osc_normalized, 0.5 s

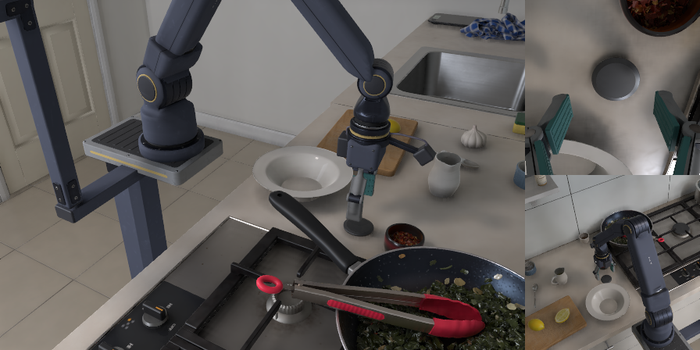R 503 36 49, 0 0 -100, 10 -100 0, 74. Camera 702 -638 526, -43 73 -52, 86 50 -1

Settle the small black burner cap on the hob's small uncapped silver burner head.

[0.005, 0.001, -0.035, 0.000, 0.000, 0.000, -0.47]
